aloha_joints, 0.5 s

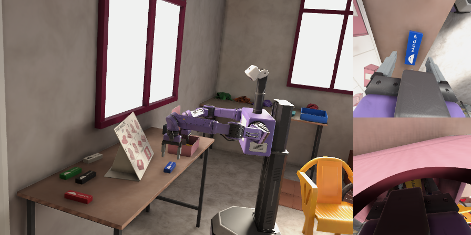R joints 89 13 92 82 -54 -112 118, 509 15 19, 0 0 -100, -22 -97 0, 54. L joints 113 54 67 72 -41 -110 -50, 580 409 82, 0 0 -100, -98 18 0, 80. Torso joints 564. Base. Camera 489 2154 731, 4 -97 -23, -99 -7 9
[1.972, 0.951, 1.164, 1.254, -0.709, -1.918, -0.879, 0.85, 1.558, 0.234, 1.609, 1.427, -0.946, -1.963, 2.060, 0.58, 0.564, 0.000, 0.000, 0.000]

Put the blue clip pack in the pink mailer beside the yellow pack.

[1.892, 0.969, 1.145, 1.293, -0.802, -1.774, -0.940, 0.78, 1.704, 0.258, 1.633, 1.445, -0.757, -2.081, 2.084, 0.58, 0.562, 0.000, 0.000, 0.000]
